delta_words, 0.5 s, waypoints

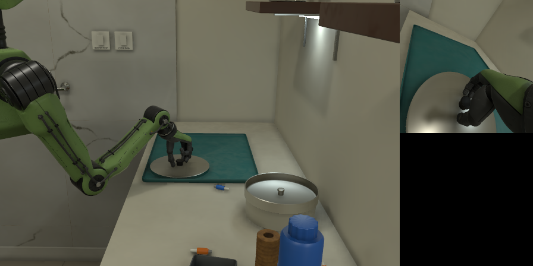R -72 552 1366, 3 100 4, 68 -5 73, 43, tips 15 18 124, 23 76 126, 7 76 125, -10 40 66. Base. Camera 585, 0 31 95, 100 -1 0

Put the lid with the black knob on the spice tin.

R right 1 down 1 tipaway 0 close 11t500505500i500495500m500495500r500500501 B500500500
